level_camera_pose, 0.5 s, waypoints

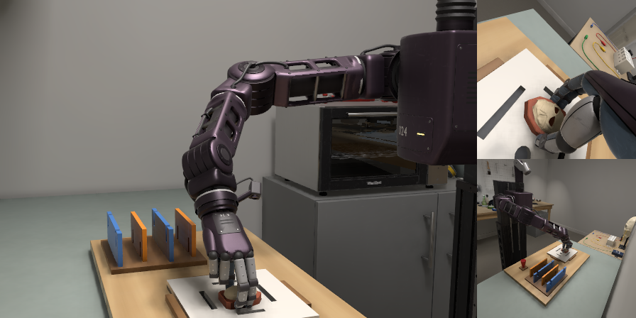R -1 307 778, 0 100 1, 35 1 -94, 43, tips 13 10 104, 20 66 105, 6 66 105, -8 36 47, -18 35 43. Base. Camera 356, 0 14 99, 100 0 0
R500577445500600501535501406043t500500500i500500500m500500500r500500500l500500500 B500500500

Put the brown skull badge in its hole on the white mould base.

R500577445501600500535500406056t500495500i500508500m500509500r500498505l501498504
